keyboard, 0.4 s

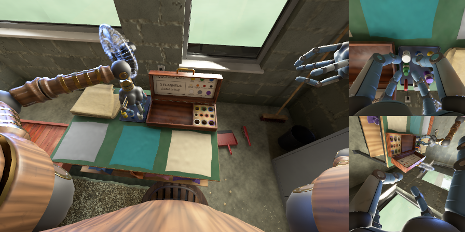R 538 387 469, -80 56 22, -28 -67 69, 40, tips 0 -30 179, 146 0 157, 0 30 179, -146 0 157. L -230 670 479, 0 100 0, -77 0 -64, 48, tips 0 34 178, 34 0 178, 0 -34 179, -33 0 178. Camera 1629, 0 85 53, 100 0 0

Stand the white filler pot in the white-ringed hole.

R> x1 L> d2 f39 x7 thumb 0 2 1 index 3 0 1 middle 0 -1 1 ring -3 0 1
